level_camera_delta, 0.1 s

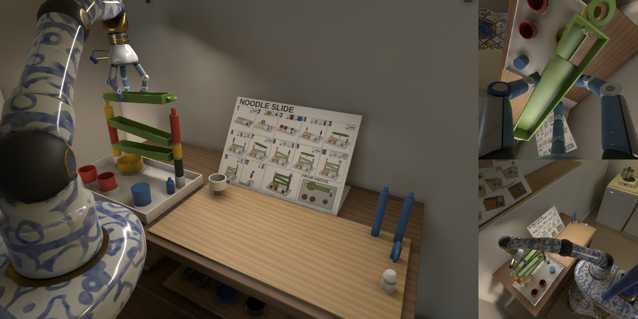R -354 258 1007, 9 99 -8, 51 2 86, 56, tips 0 -40 147, 30 18 146, -30 17 146. Base. Camera 554, 0 44 90, 100 0 0

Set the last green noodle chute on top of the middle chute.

R499504500500500500485t500513497i497492499m504492498 B500500500
